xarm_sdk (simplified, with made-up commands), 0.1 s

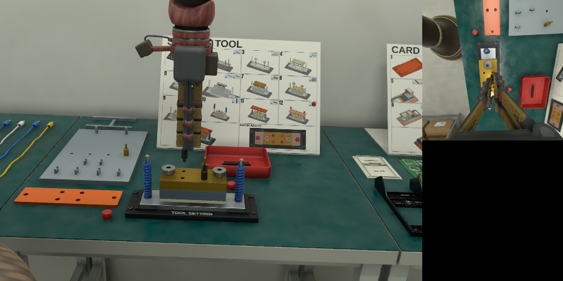R 593 -127 941, 0 1 -100, 97 22 0, 3. Camera -103 -321 1246, 90 20 -39, 23 -97 4
arm.set_servo_cartesian([593.3, -127.2, 941.4, 179.8, -0.3, 102.9])
arm.set_gripper_position(21)

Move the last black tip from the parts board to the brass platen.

arm.set_servo_cartesian([593.6, -126.5, 938.6, 179.7, 0.0, 102.9])
arm.set_gripper_position(0)
